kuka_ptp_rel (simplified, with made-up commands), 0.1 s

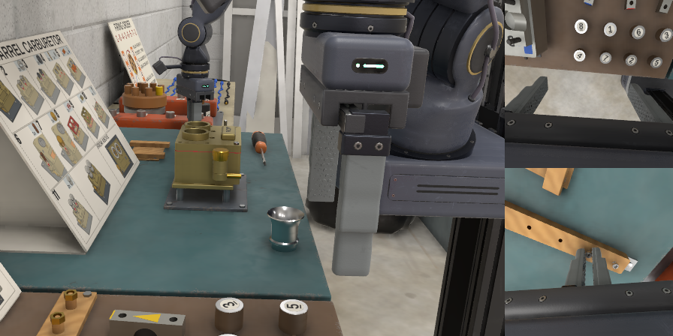R joints 18 41 -13 102 -19 30 -42, 424 -388 818, 0 0 -100, 50 -87 0, 8. L joints 39 14 -23 93 -5 57 -59, 260 587 989, 0 0 -100, 0 -100 0, 110. Torso joints 543. Base. Camera 331 936 1128, -4 -95 -30, -100 3 5

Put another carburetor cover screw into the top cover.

R: PTP_REL {A1 -0.27, A2 -0.74, A3 0.05, A4 0.03, A5 0.04, A6 0.76, A7 0.01}
R: GRIP(0.4)
